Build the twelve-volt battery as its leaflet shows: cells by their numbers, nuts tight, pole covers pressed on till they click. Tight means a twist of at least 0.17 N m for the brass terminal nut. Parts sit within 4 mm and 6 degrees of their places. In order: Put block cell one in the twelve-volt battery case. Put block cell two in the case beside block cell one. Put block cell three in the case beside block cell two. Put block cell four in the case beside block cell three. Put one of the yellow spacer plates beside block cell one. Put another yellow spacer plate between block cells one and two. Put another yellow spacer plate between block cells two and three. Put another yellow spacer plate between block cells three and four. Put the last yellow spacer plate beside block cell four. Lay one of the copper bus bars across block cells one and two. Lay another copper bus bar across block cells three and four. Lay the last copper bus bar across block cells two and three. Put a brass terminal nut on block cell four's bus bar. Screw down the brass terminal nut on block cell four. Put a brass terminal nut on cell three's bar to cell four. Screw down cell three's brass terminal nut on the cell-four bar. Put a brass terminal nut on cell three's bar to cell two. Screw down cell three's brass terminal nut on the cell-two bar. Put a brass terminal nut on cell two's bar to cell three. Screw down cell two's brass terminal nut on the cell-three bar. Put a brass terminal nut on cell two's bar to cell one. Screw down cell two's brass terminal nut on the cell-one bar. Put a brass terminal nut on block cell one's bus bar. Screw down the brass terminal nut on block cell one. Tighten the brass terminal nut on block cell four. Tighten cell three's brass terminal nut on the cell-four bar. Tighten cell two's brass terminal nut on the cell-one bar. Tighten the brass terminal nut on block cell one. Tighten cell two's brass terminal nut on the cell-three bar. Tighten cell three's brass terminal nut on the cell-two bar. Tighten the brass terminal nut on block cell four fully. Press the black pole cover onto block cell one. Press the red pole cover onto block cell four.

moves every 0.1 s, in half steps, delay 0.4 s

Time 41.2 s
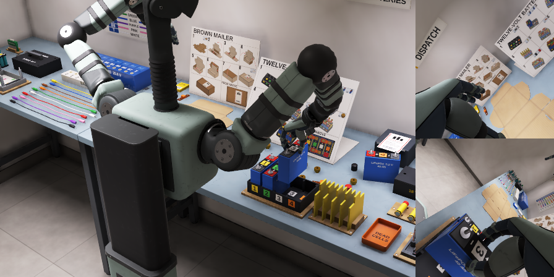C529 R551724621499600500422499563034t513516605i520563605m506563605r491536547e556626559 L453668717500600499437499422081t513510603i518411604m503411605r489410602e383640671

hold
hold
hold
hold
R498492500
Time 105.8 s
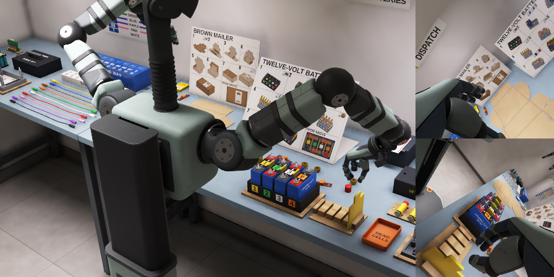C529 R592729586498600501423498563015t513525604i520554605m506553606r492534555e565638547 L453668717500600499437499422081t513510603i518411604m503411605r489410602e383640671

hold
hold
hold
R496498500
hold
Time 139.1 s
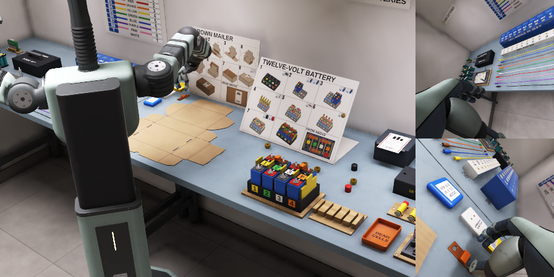C529 R455757819499600499426500567030t512518604i520560605m505561605r492534555e470674744 L290668739501600500519499402081t513510603i518411604m503411605r489410602e280640656

hold
hold
R502496496
hold
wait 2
R502520496500502500500
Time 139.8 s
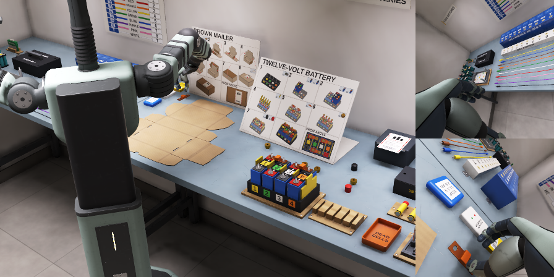C529 R455757819499600499426500567030t512518604i520560605m505561605r492534555e470673744 L290668738501600500519499402081t513510603i518411604m503411605r489410602e280640656

R502540496
R502542498500502500500
R502532498 L502498498
R500518498
hold
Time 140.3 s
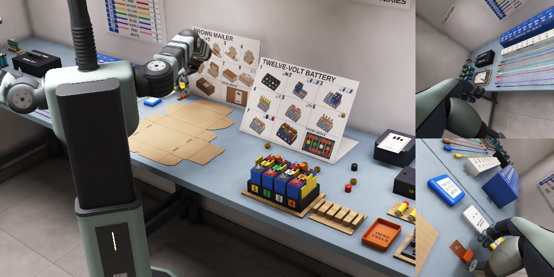C529 R455761819499600499427500568030t512518604i520560605m505561605r492534555e470677745 L290668738501600500519499402081t513510603i518411604m503411605r489410602e280640656

hold
hold
R500498496t501503500i500499500m500498500
Rt501506500i500496500m500495500
Rm500495500
Rt500505500i500496500m500495500
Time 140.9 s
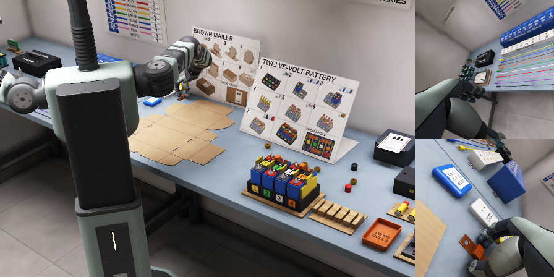C529 R455765819499600499427500568030t512518604i520560605m505561605r492534555e470681745 L290668738501600500519499402081t513510603i518411604m503411605r489410602e280640656

Rt500504500i500496500m500495500
Rt500504500i500496500m500495500
Rt500499500i500496500m500499500
Ri500495500
Rt500504499i500499500m500497499
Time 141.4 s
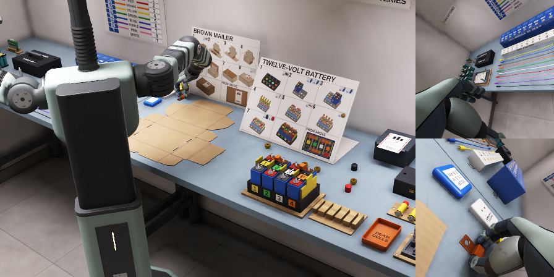C529 R455765819499600499427500568018t513524605i520556605m505555606r492534555e470681745 L290668738501600500519499402081t513510603i518411604m503411605r489410602e280640656

Rt501511497i500499499m500495498r500500499
Rt501512497i499499499m500495498r500500497
Rt501510498i499498499e506500499
R502498498t500508498i499497499m500495498e514500495
Rr500500498e518500496
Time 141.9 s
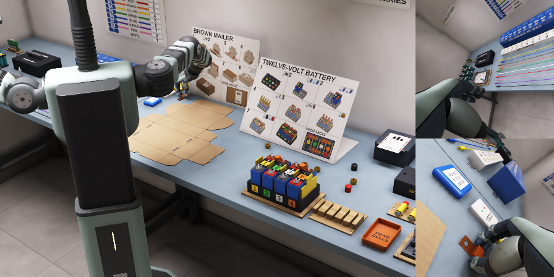C529 R455765819499600499427500568016t513524605i520553605m505553605r492534555e470681745 L290668738501600500519499402081t513510603i518411604m503411605r489410602e280640656

Ri500496499r500500498e520500496
hold
Rt499508498r500500498e514506495
Re518508494
R499486494
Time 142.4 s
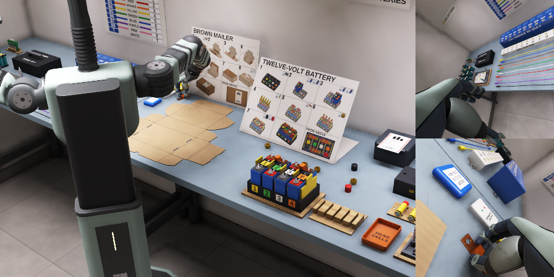C529 R455765819499600499427500568014t514526604i520553605m505553605r492534551e473680744 L290668738501600500519499402081t513510603i518411604m503411605r489410602e280640656

R495466490500502498500i499498499r500501498
R476448480500506498500e513442491
R448438461500510500500e520426482
R424436441500514500500t500509497r500501499
R409442430500518500500t500510497i500497499m500494498
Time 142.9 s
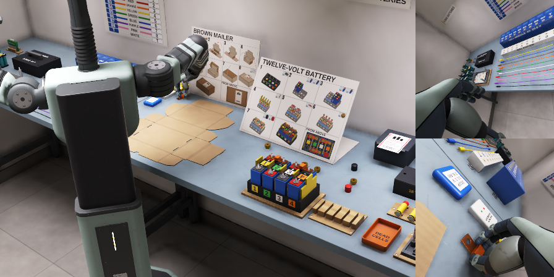C529 R454762818499600499427500568014t513526604i520552605m505553605r492534549e477677742 L290668739501600499519499402081t513510603i518411604m503411605r489410602e280640656

R401450425498520500500t500511497i499496499
R398454421498520500500m500493497
R396458421500520500500i499496499
R398460421500520500500t499510497e456456500
R396462421498520500500e438458504
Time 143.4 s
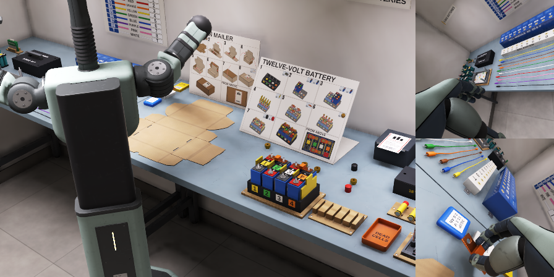C529 R434747803500600499438500578014t513526604i520553605m505553606r492536548e480657736 L290668738501600500519499402081t513510603i518411604m503411605r489410602e280640656

R396464421500522500500e418456505
R396466419500522500500e400456503
R396468421500522500500e387458496
R398470421498522500500
R398470421498522500500
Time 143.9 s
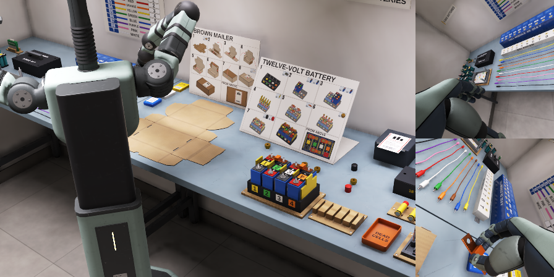C529 R407737783500600499454501589013t513526604i520552605m506553605r492536547e466643736 L290668738501600499519499402081t513510603i518411604m503411605r489410602e280640656

R400474421500522500500
R405480426500520502500
R422486437500516502500
R446494455500512500500
R470500475500508500500
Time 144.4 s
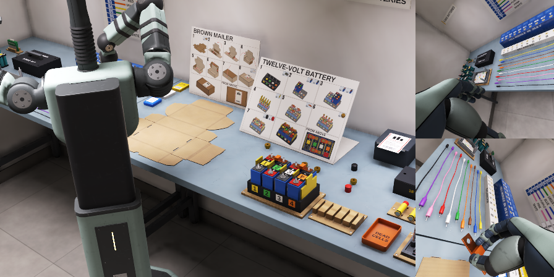C529 R379729762501600499472501596013t513526604i520552605m506553605r492536547e434633730 L290668738501600499519499402081t513510603i518411604m503411605r489410602e280640656

R489500491
R500500496
hold
hold
hold
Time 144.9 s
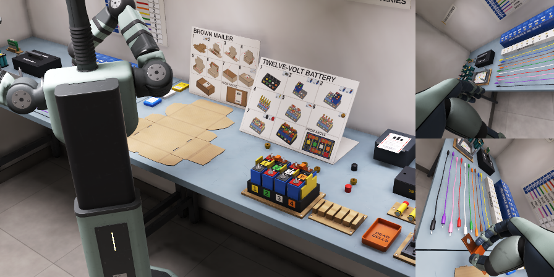C529 R365728752501600500482501598013t513526604i520552605m506553605r492536547e418633724 L290668738501600500519499402081t513510603i518411604m503411605r489410602e280639656

hold
B497497497
B493492492
B488486485
B483481479
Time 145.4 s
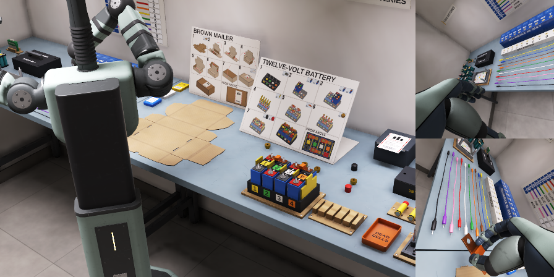C529 R365728752501600499482501598013t513526604i520552605m506553605r492536547e417633724 L290668738501600500519499402081t513510603i518411604m503411605r489410602e280639656

R510496497500500502500 B478476474
B474472469
B470467464
Rt498510497i500498500 B465463459
B462460455
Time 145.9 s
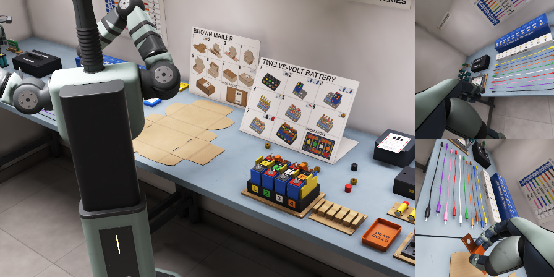C529 R381728748501600499488501599013t513526604i520552605m506553605r492536547e432633717 L305668739501600499513499401081t513510603i518411604m503411605r489410602e290639657

B458457451
B456454448
R502498496 B453451445
B451449443
B451449442
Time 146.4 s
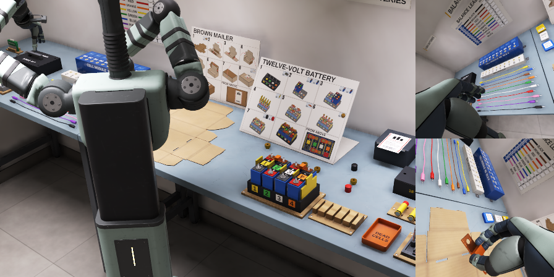C529 R420728733500600499504501600013t513527604i520552605m506553605r492536547e465633694 L343668737501600499497499400081t513510603i518411604m503411605r489410602e316639658

B450448441
B449448441
B450449442
B450449442
B452451444
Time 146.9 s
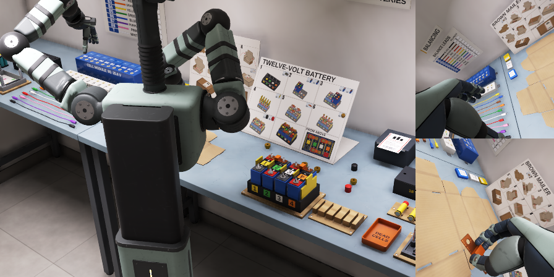C529 R468728704500600499525501597013t512527604i520552605m506553605r492536547e504633656 L394668724500600499475499403081t513510603i518411604m503411605r489410602e350640653

Rt500510497m499492497 B455453447
B457456449
B460458453
B463461456
B468465461
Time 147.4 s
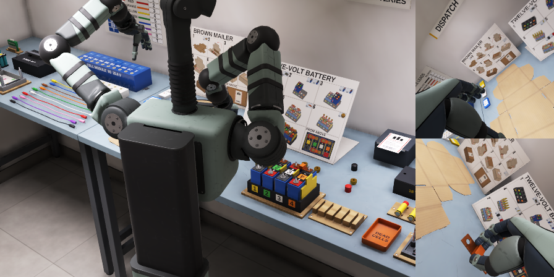C529 R509728665500600499545501589013t513527604i520552605m505553605r492536547e533633611 L440667699500600499456499410081t513510603i518411604m503411605r489410602e382640640

B472470466
B476474471
B481479477
B486484483
B490489489
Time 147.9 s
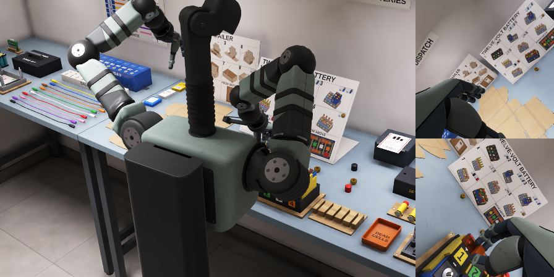C529 R533728631500600499558501581013t513527604i520552605m505553605r492536547e548633574 L471668676500600499442499419081t513510603i518411604m503411605r489410602e404640627

B495495495
hold
hold
hold
hold
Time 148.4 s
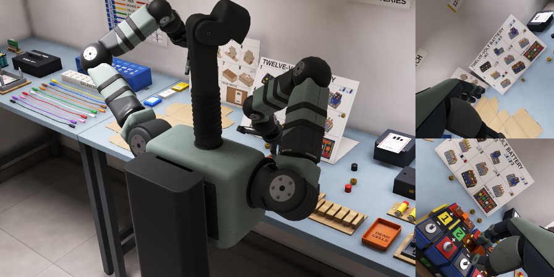C529 R540728618500600499563501578013t513527604i520552605m505553605r492536547e553633561 L481668666500600499437499422081t513510603i518411604m503411605r489410602e411640621

hold
R494512497501488494500
R488528501503476490500
R488534503501478492500 L498500500
R494530501502490496500
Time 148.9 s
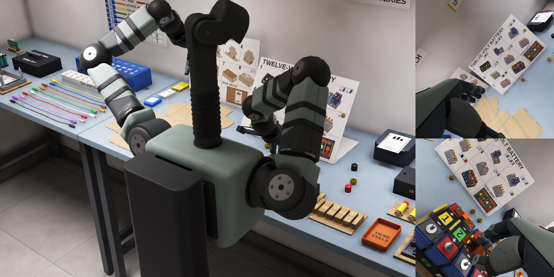C529 R540728618500600499563501578013t513527604i520552605m505553605r492536547e553633560 L480668667500600499437499422081t513510603i518411604m503411605r489410602e411639621

R498518498502496498500
hold
hold
hold
R502500498504498502500
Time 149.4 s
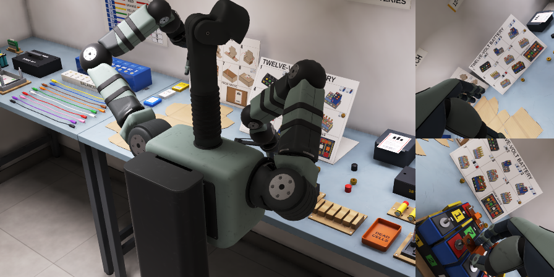C529 R538735619505600501552497585013t513527604i520552605m505553605r492536547e551637563 L480668667500600499437499422081t513510603i518411604m503411605r489410602e411640621

R502502498508496503500
R502504496
R500504496
R500504496502500500500
R500506498
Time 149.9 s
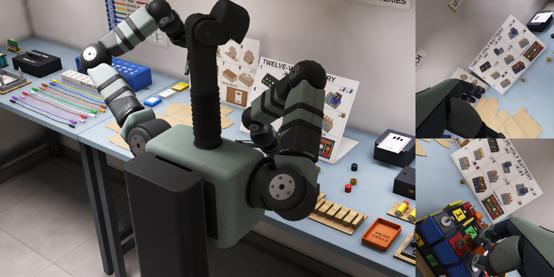C529 R538735619505600504550494586013t513527604i520552605m505553605r492536547e552637564 L480668667500600499437499422081t513510603i518411604m503411605r489410602e411640621

R500508498
R500506498
R502502496i499497499m500491496
hold
hold
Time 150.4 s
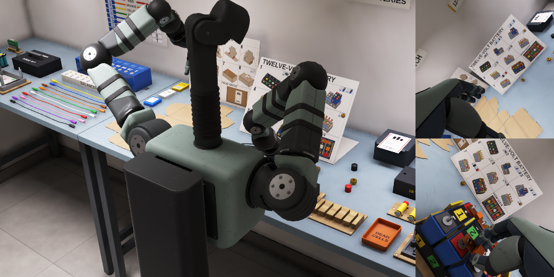C529 R538737619504600505550493586013t513527604i520552605m505553605r492536547e552638564 L480668667500600499437499422081t513510603i518411604m503411605r489410602e411640621

hold
hold
hold
hold
hold
R504506498494492501500
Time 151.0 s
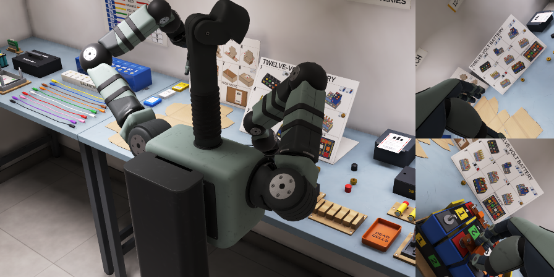C529 R538738619504600505550493586013t513527604i520552605m505553605r492536547e552639565 L480668667500600499437499422081t513510603i518411604m503411605r489410602e411640621

R504512500490486501500
R504510498494490501500
R502504496498496500500
Rt497510497m500493497
hold
Rt498507498i500498499m500495498
Rt499502500i500499500m500498500
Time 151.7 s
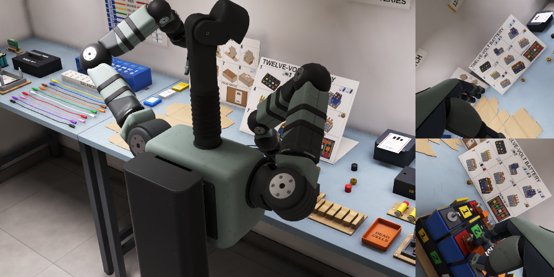C529 R539739619504600501544497590013t514526604i520552605m505552605r492536547e554639564 L480668667500600499437499422081t513510603i518411604m503411605r489410602e411639621

Rt500499500i500501500m500501500
hold
R500498496i500502500m500501500
R500478496t500499500i500502500m500502500
R504458496t500497500i500504500m500504500
R516458482500498502500t500497500i500504500
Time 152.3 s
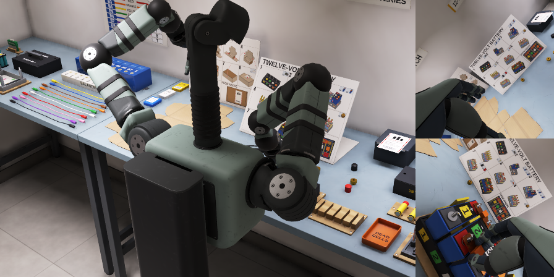C529 R539739619504600501544497590015t514525605i520552605m505553605r492536547e554639564 L480668667500600499437499422081t513510603i518411604m503411605r489410602e412640621

R535470465500496502500t499497500r500499503
R561482442500494500500r500499504
R581490424500492500500t499499500m501500500r500499505e586486430
R594496413500492500500m501500500r500499505e604496412
R598498409500492502500r500499504
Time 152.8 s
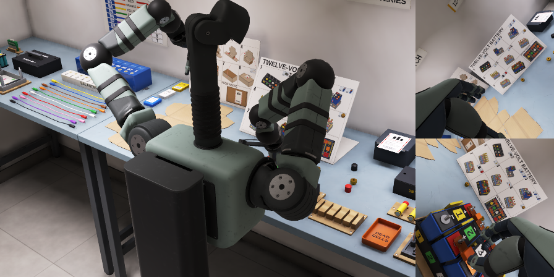C529 R541733617503600501543498590022t514522605i520557605m505557605r492536548e559633558 L480668667500600499437499422081t513510603i518411604m503411605r489410602e411640621

R598500405500490502500
R598502405500490500500
R600504406498490500500
R598506407498492500500e566572321
R600508406500492500500
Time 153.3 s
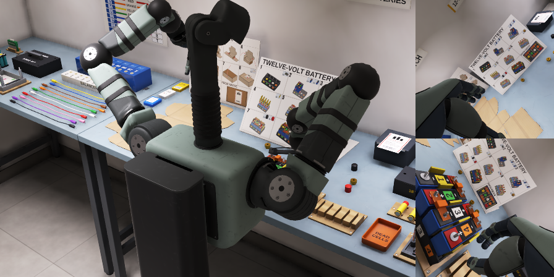C529 R564731596502600501537498593024t513521605i520558605m505557605r492534555e585633531 L481668667500600499437499422081t513510603i518411604m503411605r489410602e411640621

R598508407500490500500
R590508413498490500500
R583508422498492500500
R576510431500492500500
R568510435500492500500e477662448
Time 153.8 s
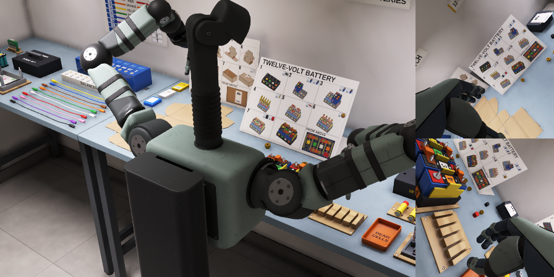C529 R590732572501600502529498596024t513521605i520558605m506557605r492534555e599653483 L481668667500600499437499422081t513510603i518411604m503411605r489410602e411640621

R564512436498494500500e475610472
R575514423496494500500e474554474
R587512416498492498500e478512474
R596516409498492498500e486492481
R596520409498492498500e502484496
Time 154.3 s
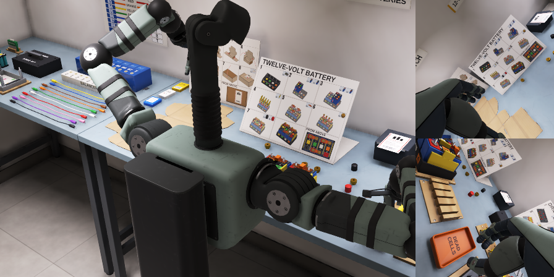C529 R611735553500600503521497598024t513521605i520558605m506557605r492534555e593690462 L481668667500600499437499422081t513510603i518411604m503411605r489410602e411640621

R596524411500490500500e511476507
R594530413500490500500
R587536420498492500500
R578542429498494498500
R555542447500496498500
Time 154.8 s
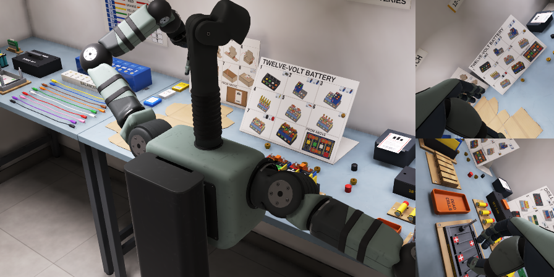C529 R635740530500600502513498599024t513521605i520558605m506557605r492534555e591690459 L481668666500600499437500422081t513510603i518411604m503411605r489410602e411640621

R528540471500498498500
R507530489
hold
R498500500
hold
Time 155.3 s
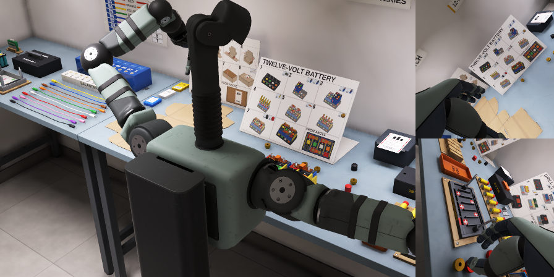C529 R655751512499600502507498600024t513521605i520558605m506557605r492534555e597679468 L481668667500600499437499422081t513510603i518411604m503411605r489410602e412640621

Rm500501500
R500504498500484500500t499498500i500502500m500502500
R502516498500458498500
R500528502498452498500
R498536502498464500500t500499500m500501500
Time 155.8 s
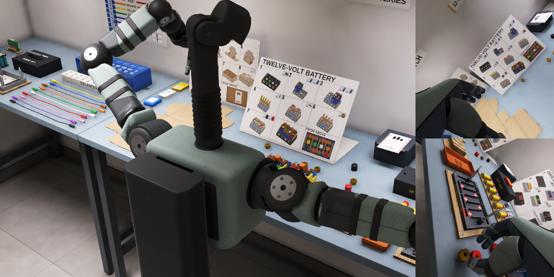C529 R656754512499600502507498600024t513521605i520558605m506557605r492534555e598679468 L481668666500600499437499422081t513510603i518411604m503411605r489410602e411640621

R496536500500482500500
R496528498502494500500
R496516498
hold
hold
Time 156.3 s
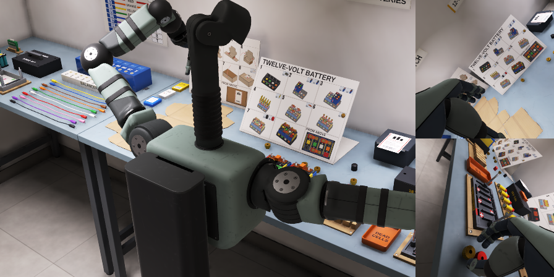C529 R656761512499600500476499597027t513519605i520559605m506560605r492534555e604679481 L481668667500600499437499422081t513510603i518411604m503411605r489410602e411640621

hold
hold
hold
R496498500
R494498503
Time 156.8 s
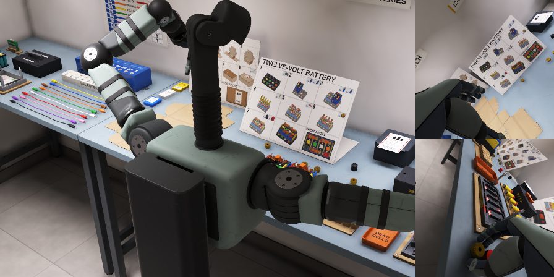C529 R656764512499600501475498597028t513519605i520559605m506560605r492534555e604681481 L481668667500600499437499422081t513510603i518411604m503411605r489410602e411640621

hold
hold
R498496498
Rt500502500i500499500m500499500
Rt500505500i500496500m500495500
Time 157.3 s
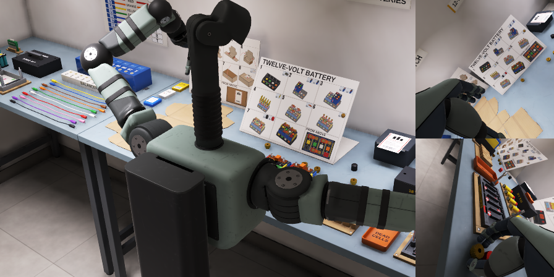C529 R656764512499600501476498597028t513519605i520559605m506560605r492534555e604681481 L481668667500600499437499422081t513510603i518411604m503411605r489410602e411640621

R498498500t500505500
Rt500505500i500496500m500495500
Rt500504500i500496500m500495500
Rt500504500i500496500m500495500
Rt500499500i500496500m499500500
Rt500504499i500499500m500499499
Rt501510497i499498499m500497498r500500499
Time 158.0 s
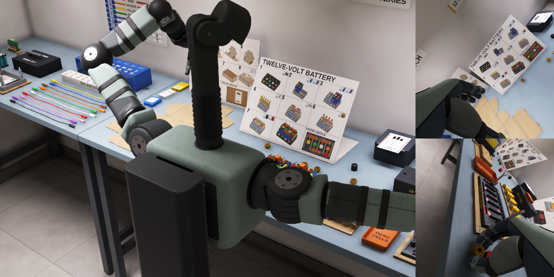C529 R656764512499600501476498597018t513524605i520555605m506555605r492534555e604681481 L481668667500600499437499422081t513510603i518411604m503411605r489410602e411640621

Rt501515496i499496499m500494498r500500497
R498494498t501511497i499497499m500495499
R498472498i499495498m500495498
R494446503500496500500i499494498r500500498
R487430515500482500500m499494497r500500498
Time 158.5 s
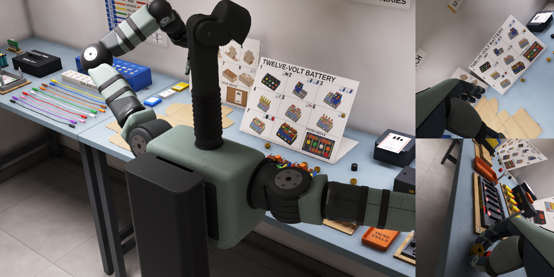C529 R656764512499600501476498597015t513525604i520554605m505553605r492534555e604681481 L481668667500600499437499422081t513510603i518411604m503411605r489410602e411640621

R479424530500462500500t501510497m499495498r500500498
R466428549498436498500t501511496r500500498
R456436568498416498500t501512496i499494498m500494498r500500498
R451444577500404500500t501513496i499493498r500501498
R447454577500402502500e497452603
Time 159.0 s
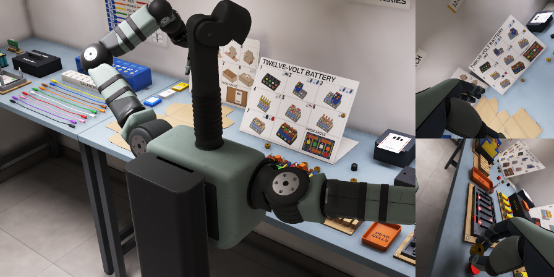C529 R654753514499600502467498594014t513526604i520554605m505553605r492534551e603675481 L481668666500600499437499422081t513510603i518411604m503411605r489410602e411640621

R447462577500402500500r500501499e489456599
R446464573500402500500e483466602
R449468575500402500500e477476604
R449470577500402500500r499501499e470482607
R447474579500402500500e460486606
